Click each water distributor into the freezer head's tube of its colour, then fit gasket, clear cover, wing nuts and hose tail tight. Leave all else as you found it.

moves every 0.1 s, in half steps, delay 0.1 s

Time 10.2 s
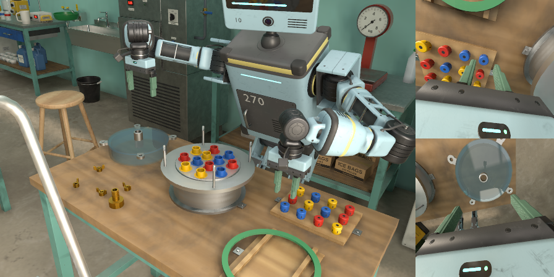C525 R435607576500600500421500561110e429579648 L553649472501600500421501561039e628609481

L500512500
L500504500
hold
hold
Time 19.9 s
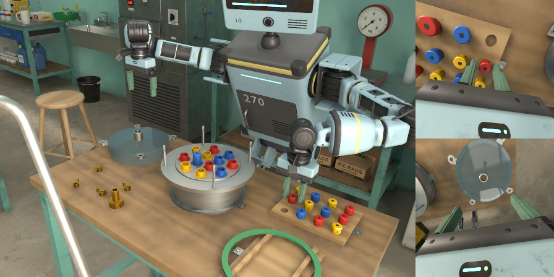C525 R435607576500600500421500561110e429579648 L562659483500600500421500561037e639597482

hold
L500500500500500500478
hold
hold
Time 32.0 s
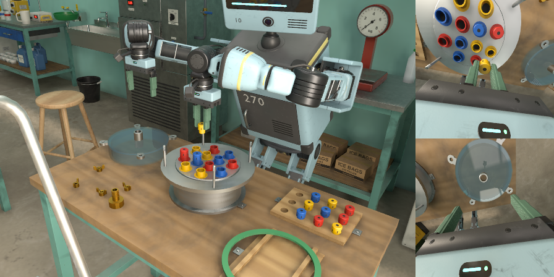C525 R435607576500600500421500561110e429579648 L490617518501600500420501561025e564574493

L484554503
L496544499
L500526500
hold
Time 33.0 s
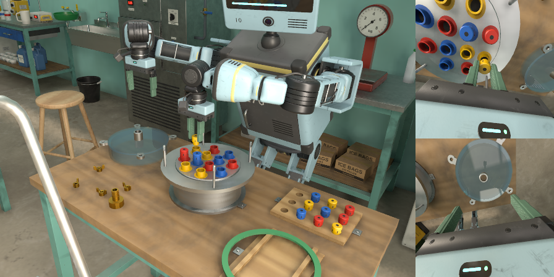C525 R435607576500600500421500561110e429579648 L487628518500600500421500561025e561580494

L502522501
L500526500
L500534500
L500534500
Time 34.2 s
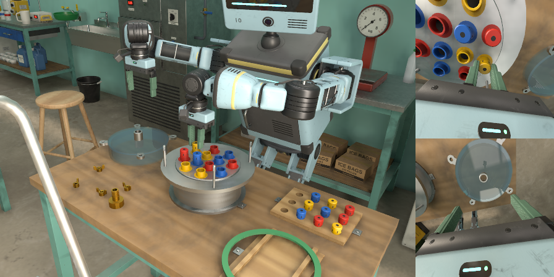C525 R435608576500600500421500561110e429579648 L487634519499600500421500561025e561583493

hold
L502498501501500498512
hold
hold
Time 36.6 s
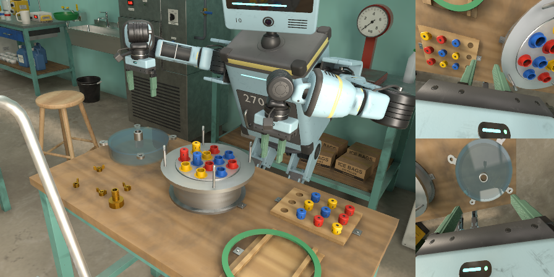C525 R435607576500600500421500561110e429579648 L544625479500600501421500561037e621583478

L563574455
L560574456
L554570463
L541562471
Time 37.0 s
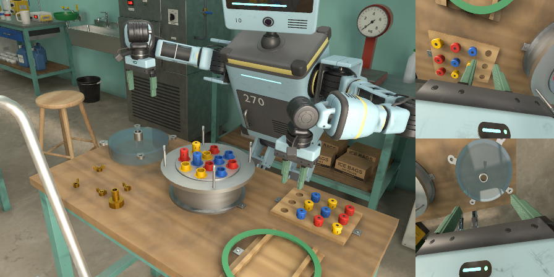C525 R435607576500600500421500561110e429579648 L558640469500600501421500561037e635591480

L525552483
L511540493
L503522497
hold
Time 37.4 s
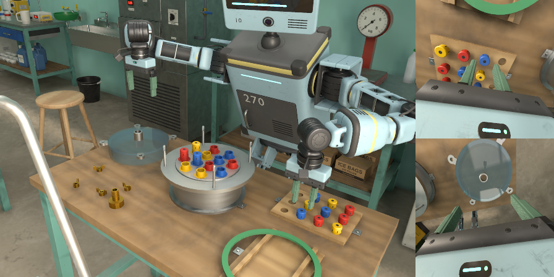C525 R435607576500600500421500561110e429579648 L565652465500600501421500561037e640595482

L500500500
hold
hold
L499516502499500502500
L499530502497500501500
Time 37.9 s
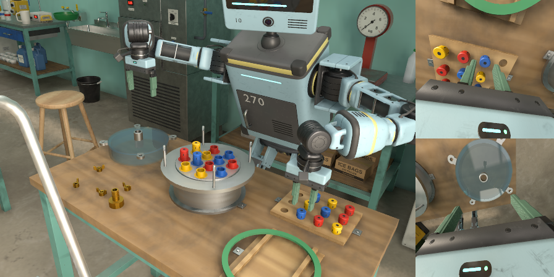C525 R435607576500600500421500561110e429579648 L565653465500600501421500561037e640595482

L500534500
L498528499e498502499
L500518500
L500506500
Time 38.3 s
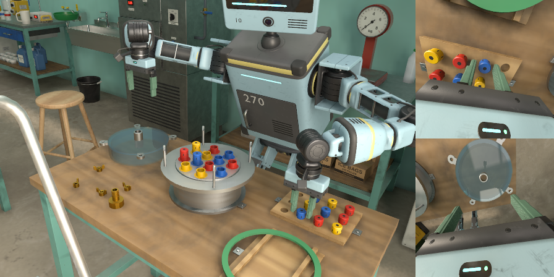C525 R435607576500600500421500561110e429579648 L565660465500600500421500561037e640597482

hold
L500500500500500500478
hold
hold
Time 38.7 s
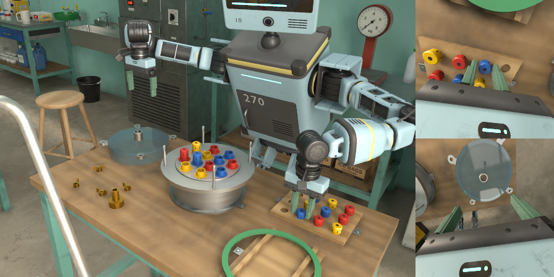C525 R435607576500600500421500561110e429579648 L565660465500600500421500561027e640597482

hold
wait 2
L500476500
L497450501
L489424509
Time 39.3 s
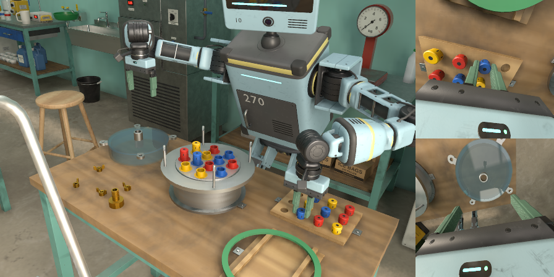C525 R435607576500600500421500561110e429579648 L564658465500600500421500561025e640596482

L475410519
L455406529
L441412538e446462485
L436414540
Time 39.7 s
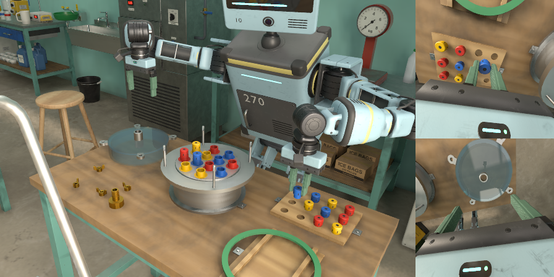C525 R435607576500600500421500561110e429579648 L559640468500600499421500561025e636591481

L436416542
L431424545502500501500
L425434549
L415452554
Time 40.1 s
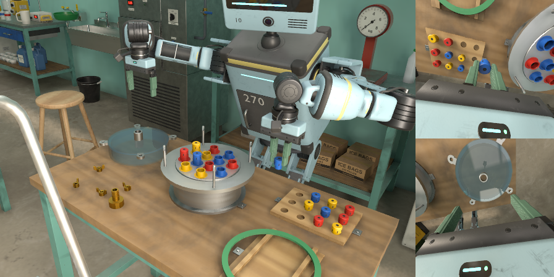C525 R435607576500600500421500561110e429579648 L545622478500600500421500561025e621583478

L409470559e404472505
L407486560e404472511
L405496560
L407502560
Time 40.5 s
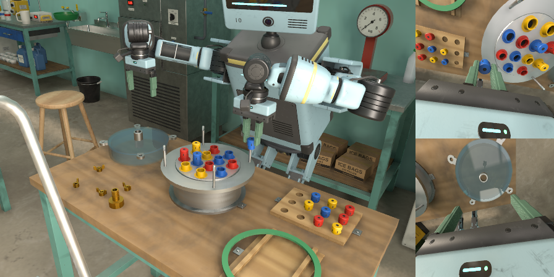C525 R435607576500600500421500561110e429579648 L526615490500600500421500561025e601576479

L414510556
L436530542
L458550526
L482554511
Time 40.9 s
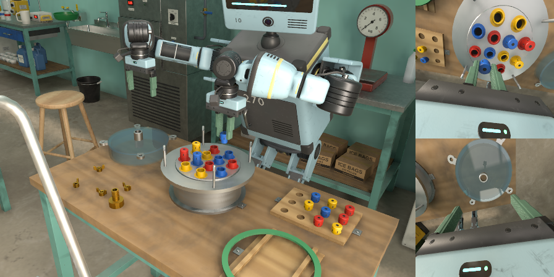C525 R435607576500600500421500561110e429579648 L508617501500600500421500561025e582576483

L495546503
L500526500
L500510500
hold
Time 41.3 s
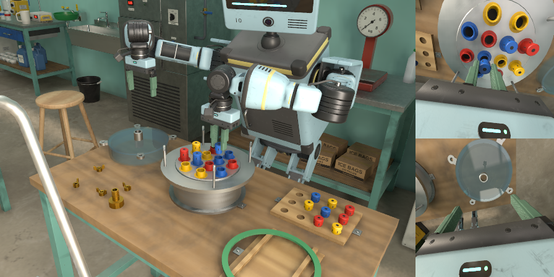C525 R435607576500600500421500561110e429579648 L506627503500600500421500561025e580581483

hold
hold
L502508501
L502518501501500498500
L500524500
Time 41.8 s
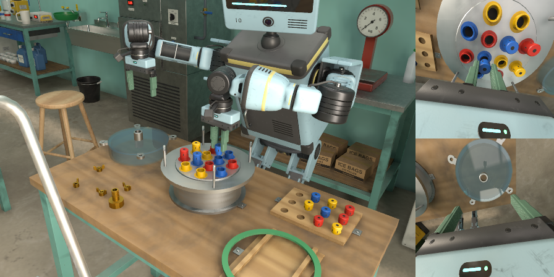C525 R435607576500600500421500561110e429579648 L506628503500600500421500561025e580581483

L500524500
L500526500
L500532500
L500532500
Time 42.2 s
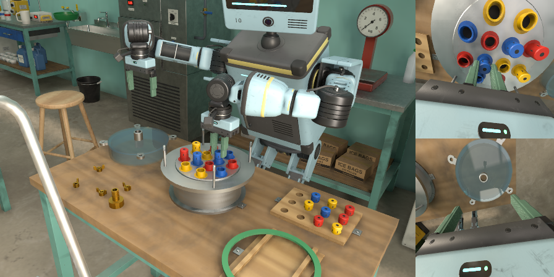C525 R435607576500600500421500561110e429579648 L506633503500600500421500561025e580584483

L502536501
L502538501
L502536501
L502520501
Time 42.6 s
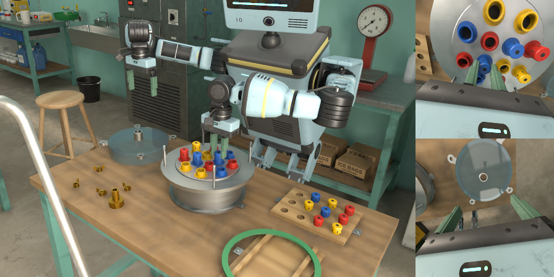C525 R436607577499600500421500561110e429579648 L506634503499600499421500561025e580585483

L502502501
L502498501
hold
hold
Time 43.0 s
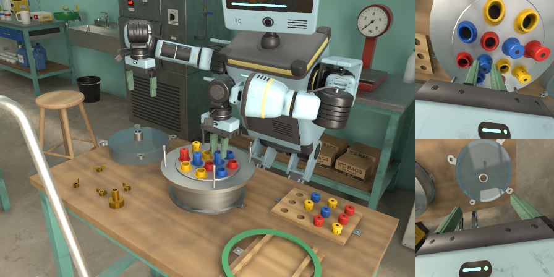C525 R435607576500600500421500561110e429579648 L506634503500600500421500561025e580585483

hold
L502498501503500499512
hold
hold
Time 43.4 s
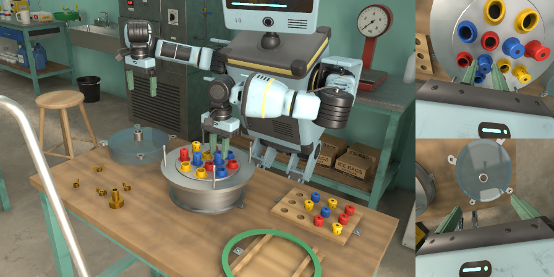C525 R435607576500600500421500561110e429579648 L506633503500600500421500561037e580585483

L500500500500500500500
L498496499e502490501
L498478499
L503458499
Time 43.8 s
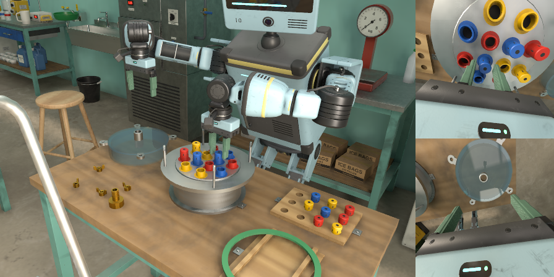C525 R435607576500600500421500561110e429579648 L506633503500600500421500561037e580584483

L514440494
L532434487
L561454474
L585480465
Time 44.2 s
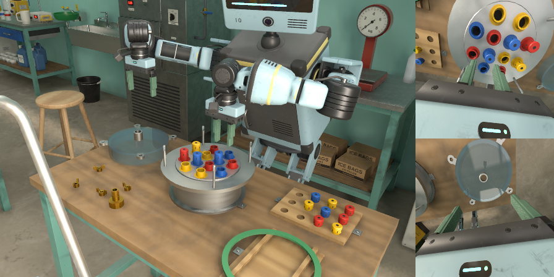C525 R435607576500600500421500561110e429579648 L510620501500600500421500561037e583578483

L598496458
L600500459e600506484
L600508459e606508490
L597518460e600516497
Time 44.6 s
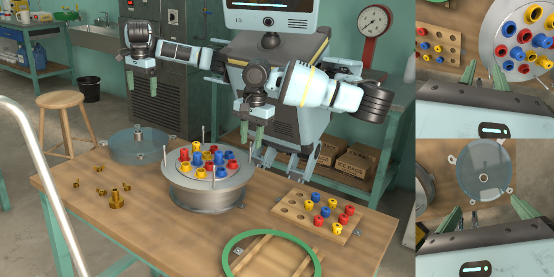C525 R435607576500600500421500561110e429579648 L531619492500600500421500561037e603579478

L593534461e598524502
L588546463
L583558466
L578568468
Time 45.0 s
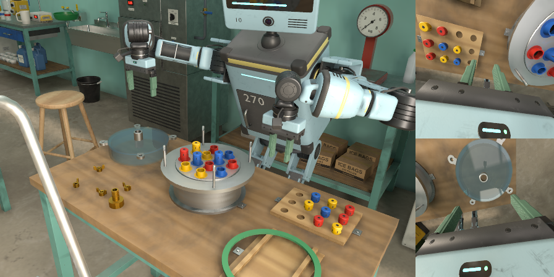C525 R435607576500600500421500561110e429579648 L551627484500600501421500561037e625584479

L576570468
L573570469
L563564474
L549558480
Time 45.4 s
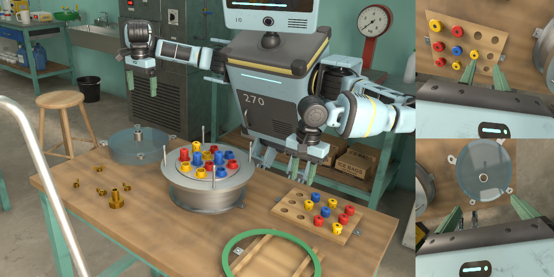C525 R435607576500600500421500561110e429579648 L567642477500600501421499561037e643591483

L529550488
L512540495
L503522499498500499500
hold
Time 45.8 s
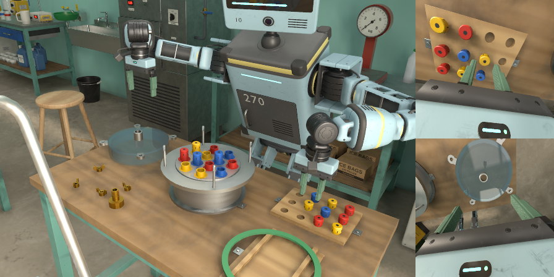C525 R435607576500600500421500561110e429579648 L573652475500600501421500561037e649594487

hold
hold
hold
L499516497500498500500
L499532497
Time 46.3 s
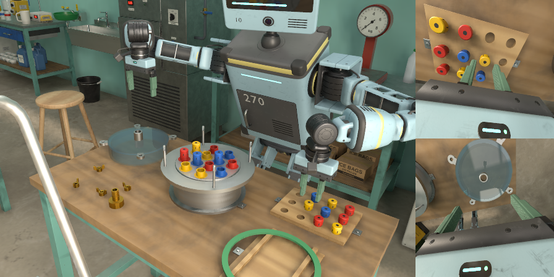C525 R435607576500600500421500561110e429579648 L573652475500600500421500561037e649595487

L498536499
L498530499499500502500e498502499
L500518500
hold
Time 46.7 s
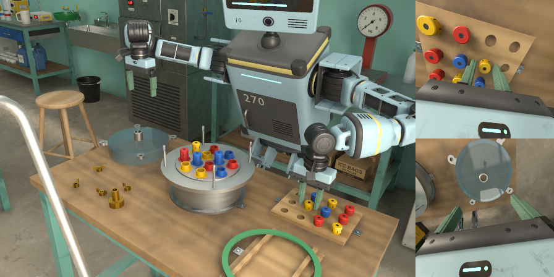C525 R435607576500600500421500561110e429579648 L572659475500600500420500560037e649596486

hold
L500500500500500500478
hold
hold
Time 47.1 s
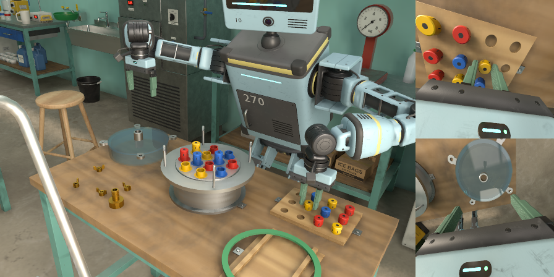C525 R435607576500600500421500561110e429579648 L572660475500600500420500560026e649596486

hold
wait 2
L500478500
L497452501
L484426503
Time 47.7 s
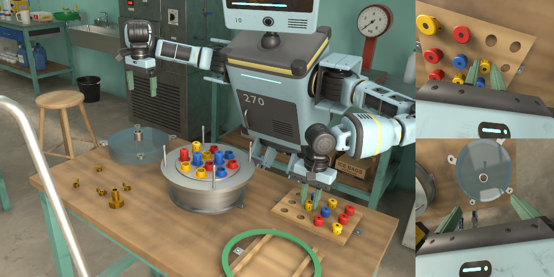C525 R435607576500600500421500561110e429579648 L572658475500600500420500560025e649596487

L467410506
L444408509
L429416513e425466472
L422420515e418462473
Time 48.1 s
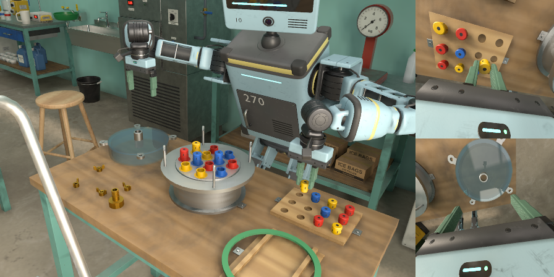C525 R435607576500600500421500561110e429579648 L566640476499600500420500560025e643591484

L422420515e416460479
L417426515
L411434515
L402450517
